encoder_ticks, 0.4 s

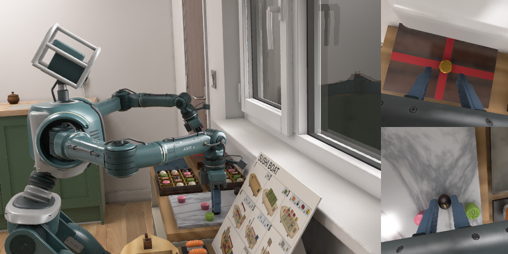R joints 87 59 -85 89 88 -91 28, 497 -357 35, 0 0 -100, 1 -100 0, 24. L joints 101 58 -99 92 81 -70 37, 576 332 90, 42 1 -91, 1 -100 0, 46. Torso joints 270. Base. Camera 249 -1777 544, 12 98 -18, 99 -13 -5
3032,2723,1076,3056,3051,1007,2371,24,3200,2708,916,3099,2970,1256,2469,46,270,0,0,2048

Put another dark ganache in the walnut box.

3065,2720,1097,3081,3069,957,2401,22,3200,2709,916,3100,2970,1257,2469,46,270,0,0,2048
